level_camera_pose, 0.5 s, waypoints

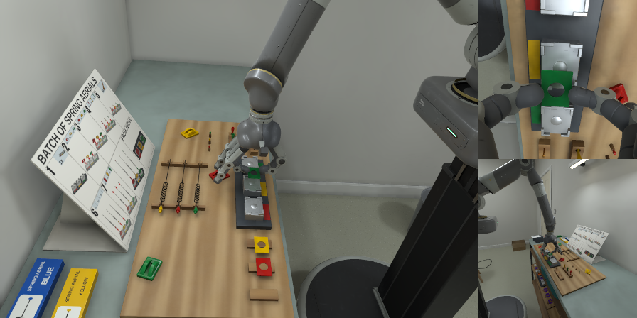R 92 636 782, 0 100 0, -100 0 -3, 26, tips 0 -27 158, 30 98 175, 0 22 160, -30 99 175. Base. Camera 708, 5 60 80, 100 -8 0
R523659446500600500400500497026t500500500i500500500m500500500r500500500 B500500500

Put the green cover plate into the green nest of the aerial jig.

R522660463500600500400500497011t500505498m500492497
